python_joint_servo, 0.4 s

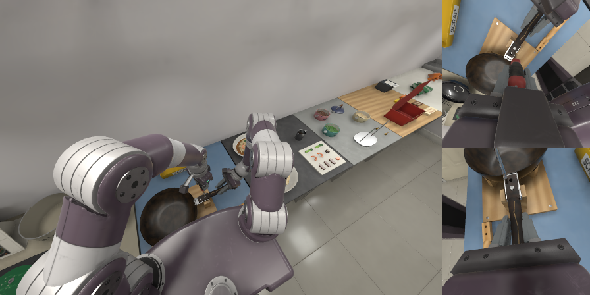R joints 27 39 51 94 65 45 -5, 300 -153 110, -1 73 -68, 100 1 -1, 27. L joints -48 11 28 105 0 36 -17, 291 -68 279, -1 0 -100, -90 -43 0, 31. Torso joints 883. Base. Camera 10 -34 892, 56 -25 -79, -41 -91 0
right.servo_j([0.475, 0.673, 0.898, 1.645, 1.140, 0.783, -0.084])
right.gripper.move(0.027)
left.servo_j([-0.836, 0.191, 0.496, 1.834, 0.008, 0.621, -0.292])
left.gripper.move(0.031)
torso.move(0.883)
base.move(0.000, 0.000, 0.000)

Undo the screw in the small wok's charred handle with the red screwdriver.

right.servo_j([0.474, 0.674, 0.899, 1.644, 1.143, 0.786, -0.086])
right.gripper.move(0.001)
left.servo_j([-0.820, 0.185, 0.501, 1.842, 0.005, 0.616, -1.173])
left.gripper.move(0.021)
